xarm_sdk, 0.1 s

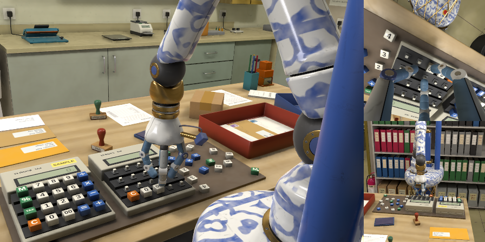R 404 97 69, 0 1 -100, -4 100 1, 30, tips 0 -23 146, 20 12 146, -21 12 146. Base. Camera -241 437 487, 80 -48 -36, -49 -87 6
arm.set_servo_cartesian([404.2, 97.1, 68.8, 179.5, -0.1, -177.5])
arm.set_gripper_position(182)
arm.move_thumb(0.0, -22.8, 146.0)
arm.move_index(20.2, 11.6, 146.1)
arm.move_middle(-20.5, 11.6, 145.9)
base.move(0.0, 0.0, 0.0)

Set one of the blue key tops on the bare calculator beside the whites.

arm.set_servo_cartesian([430.7, 63.7, 80.0, 179.5, -0.1, -176.7])
arm.set_gripper_position(189)
arm.move_thumb(0.0, -23.6, 147.0)
arm.move_index(20.5, 11.7, 146.1)
arm.move_middle(-20.8, 12.1, 146.9)
base.move(0.1, 0.0, 0.0)
